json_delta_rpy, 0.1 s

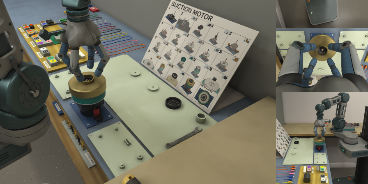R 375 -68 964, 0 0 -100, 84 54 0, 56, tips 0 -38 158, 38 0 157, 0 38 158, -38 0 157. Base. Camera 22 -642 1349, 58 57 -58, 71 -71 1

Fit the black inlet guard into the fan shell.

{"arm": {"position": {"x": 0.4, "y": -0.2, "z": 0.1}, "grip": 0.36, "thumb": {"thumb_x": 0.0, "thumb_y": -3.0, "thumb_z": 0.0}, "index": {"index_x": 2.2, "index_y": 0.0, "index_z": 0.3}, "middle": {"middle_x": 0.0, "middle_y": 2.4, "middle_z": 0.3}, "ring": {"ring_x": -3.0, "ring_y": 0.0, "ring_z": 0.0}}}
